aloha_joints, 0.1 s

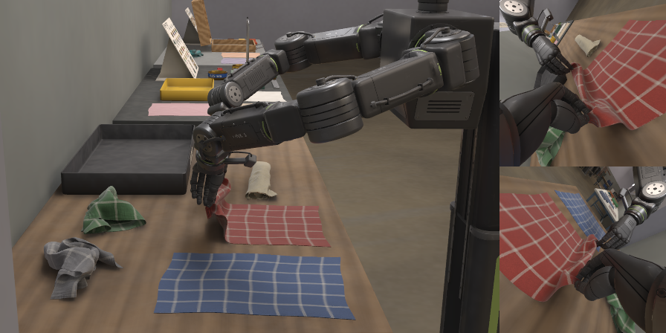R joints 77 44 -99 95 102 -40 -53, 510 -100 83, 16 0 -99, 0 100 0, 0, tips 14 37 102, 18 48 105, 3 47 105, -11 43 102, -23 45 92. L joints 77 39 -98 90 103 -41 -54, 527 82 80, 15 0 -99, 0 100 0, 0, tips 12 -38 102, 17 -48 105, 3 -45 103, -11 -43 102, -23 -45 92. Torso joints 809. Base. Camera 492 1520 570, -3 -96 -27, -100 3 1
[1.337, 0.684, -1.711, 1.562, 1.804, -0.720, -0.936, 0.00, 0.012, -0.038, 0.102, 0.017, -0.048, 0.105, 0.003, -0.045, 0.103, -0.011, -0.043, 0.102, -0.023, -0.045, 0.092, 1.350, 0.767, -1.732, 1.661, 1.780, -0.699, -0.926, 0.00, 0.014, 0.037, 0.102, 0.018, 0.048, 0.105, 0.003, 0.047, 0.105, -0.011, 0.043, 0.102, -0.023, 0.045, 0.092, 0.809, 0.000, 0.000, 0.000]

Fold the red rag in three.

[1.350, 0.732, -1.731, 1.660, 1.740, -0.686, -0.866, 0.00, 0.014, -0.050, 0.096, 0.017, -0.037, 0.101, 0.003, -0.044, 0.103, -0.011, -0.043, 0.102, -0.023, -0.045, 0.092, 1.352, 0.783, -1.739, 1.697, 1.756, -0.683, -0.900, 0.00, 0.015, 0.048, 0.097, 0.017, 0.039, 0.102, 0.004, 0.043, 0.103, -0.011, 0.043, 0.103, -0.023, 0.045, 0.092, 0.809, 0.000, 0.000, 0.000]
